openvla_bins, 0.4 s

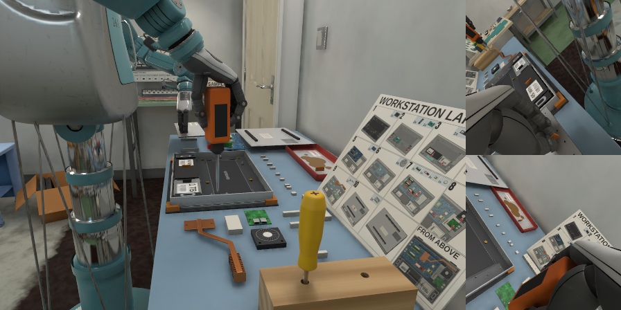R -30 -70 625, 1 95 30, 91 -14 40, 36, tips 15 19 124, 20 70 125, 4 70 125. L -180 -93 1153, -3 92 40, -15 -39 91, 0, tips 15 -40 124, 22 -52 124, 7 -51 124. Base. Camera 348, 0 -95 -30

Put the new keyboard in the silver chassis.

128 128 128 128 128 128 56 128 128 128 128 128 128 128 128 128 149 143 81 130 131 129 1 128 128 128 128 127 129 128 128 128 128 128 128
